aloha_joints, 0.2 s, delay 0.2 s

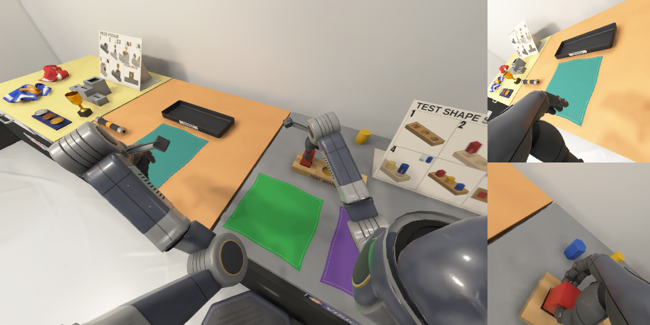R joints 55 44 -49 93 10 -93 42, 529 -413 78, 1 0 -100, 72 -70 0, 32, tips 15 18 124, 23 65 125, 5 65 125, -10 42 56, -22 42 51. L joints -53 60 55 110 -44 -98 -29, 499 138 176, 0 0 -100, -100 0 0, 96, tips 15 12 123, 21 -106 124, 4 -106 125, -13 -107 122, -28 -104 102. Torso joints 528. Base. Camera 109 -25 588, 64 -19 -74, -29 -96 0
[-0.928, 1.041, 0.964, 1.923, -0.774, -1.718, -0.512, 1.00, 0.015, 0.012, 0.123, 0.021, -0.106, 0.124, 0.004, -0.106, 0.125, -0.013, -0.107, 0.122, -0.028, -0.104, 0.102, 0.953, 0.770, -0.861, 1.627, 0.169, -1.621, 0.734, 0.33, 0.015, 0.018, 0.124, 0.023, 0.065, 0.125, 0.005, 0.065, 0.125, -0.010, 0.042, 0.056, -0.022, 0.042, 0.051, 0.528, 0.000, 0.000, 0.000]

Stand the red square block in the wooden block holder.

[-0.927, 1.041, 0.964, 1.924, -0.773, -1.718, -0.512, 1.00, 0.015, 0.012, 0.123, 0.021, -0.106, 0.124, 0.004, -0.106, 0.125, -0.013, -0.107, 0.122, -0.028, -0.104, 0.102, 0.962, 0.732, -0.875, 1.612, 0.142, -1.577, 0.734, 0.18, 0.018, 0.051, 0.114, 0.021, 0.048, 0.119, 0.005, 0.049, 0.118, -0.010, 0.041, 0.057, -0.022, 0.042, 0.051, 0.528, 0.000, 0.000, 0.000]
